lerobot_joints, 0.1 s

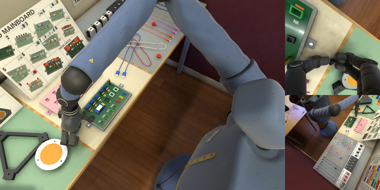R joints 121 6 -107 106 -56 23 79, 633 233 747, 1 21 -98, -44 88 19, 12, tips 0 -18 159, 15 17 160, -15 17 160. Torso joints 319. Base. Camera 233 352 1618, 27 -44 -85, -83 -56 3
{"j1.pos": 121.5, "j2.pos": 6.1, "j3.pos": -106.5, "j4.pos": 105.5, "j5.pos": -56.0, "j6.pos": 23.2, "j7.pos": 79.4, "grip.pos": 8, "thumb_x.pos": 0.0, "thumb_y.pos": -18.1, "thumb_z.pos": 158.8, "index_x.pos": 15.2, "index_y.pos": 16.6, "index_z.pos": 160.1, "middle_x.pos": -15.2, "middle_y.pos": 16.8, "middle_z.pos": 160.2, "t1.pos": 318.9, "forward.pos": 0.0, "left.pos": 0.0, "turn_left.pos": 0.0}

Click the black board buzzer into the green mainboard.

{"j1.pos": 121.5, "j2.pos": 6.1, "j3.pos": -106.6, "j4.pos": 105.5, "j5.pos": -56.0, "j6.pos": 23.2, "j7.pos": 79.4, "grip.pos": 7, "thumb_x.pos": 0.0, "thumb_y.pos": -15.7, "thumb_z.pos": 158.8, "index_x.pos": 15.2, "index_y.pos": 14.8, "index_z.pos": 160.2, "middle_x.pos": -15.2, "middle_y.pos": 14.9, "middle_z.pos": 160.2, "t1.pos": 318.9, "forward.pos": 0.0, "left.pos": 0.0, "turn_left.pos": 0.0}
